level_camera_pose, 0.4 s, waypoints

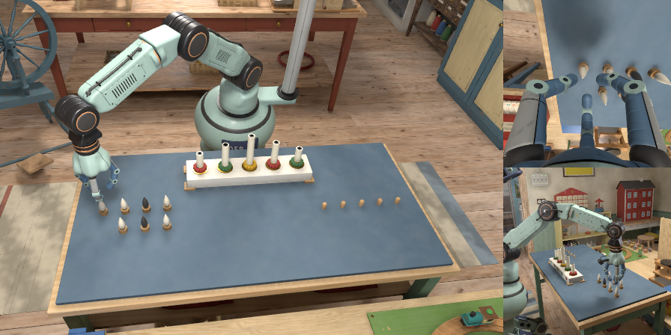R -364 805 731, 1 100 0, 96 0 -29, 34, tips 0 -25 146, 22 12 146, -21 12 147. Base. Camera 913, 4 69 72, 100 -6 0
R409701433501600500596500471034t500500500i500500500m500500500 B500500500

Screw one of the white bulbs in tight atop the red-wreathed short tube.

R408703432500600499596500471034m501500500
